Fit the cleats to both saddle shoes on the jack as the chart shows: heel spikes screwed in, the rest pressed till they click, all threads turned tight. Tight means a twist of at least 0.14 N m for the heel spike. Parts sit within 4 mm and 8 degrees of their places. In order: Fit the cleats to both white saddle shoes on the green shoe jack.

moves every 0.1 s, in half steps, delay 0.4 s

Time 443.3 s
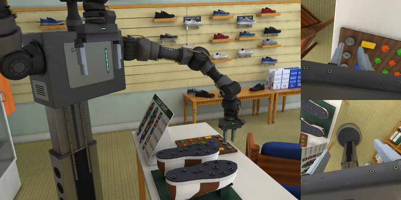C517 R461529412500600500434500425110e399434398 L600655529499600501402499481034e560543549

L500498500
hold
hold
L500512500
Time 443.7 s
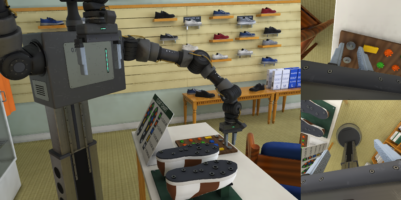C517 R461529412500600500434500425110e399434398 L600657529500600500402500481034e560544549

L499524502
L499528502
L500520500501502498466
L501510498
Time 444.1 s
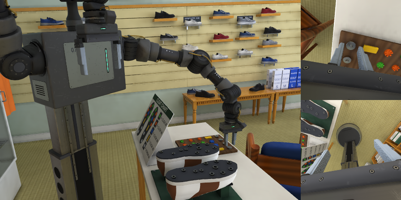C517 R461529412500600500434500425110e399434398 L600657529500600500402500481034e560544549

L500504500500500500500
hold
hold
hold
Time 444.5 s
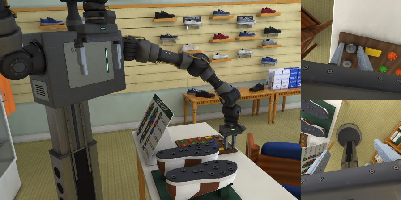C517 R461529412500600500434500425110e399434398 L600662529500600500402500482034e559547547

L500496500e504494497
L500484500e505482503
L498468499
L492444494500502500500
